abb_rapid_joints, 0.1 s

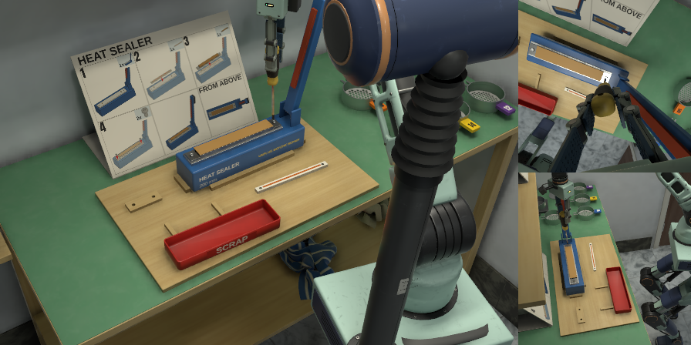R joints -2 37 6 60 -4 83 -45, 624 55 1027, 0 0 -100, 79 -62 0, 31. Torso joints 274. Camera -561 508 1806, 70 -25 -66, -32 -95 2
MoveAbsJ [-1.9,37.5,6.4,59.5,-4.0,83.3,-44.6], vmax, fine, tool0;
g_MoveTo 30.9;
Set_torso [274.0];

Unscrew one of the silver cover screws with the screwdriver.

MoveAbsJ [-5.0,37.8,0.6,58.7,-0.9,83.8,-17.1], vmax, fine, tool0;
g_MoveTo 0.3;
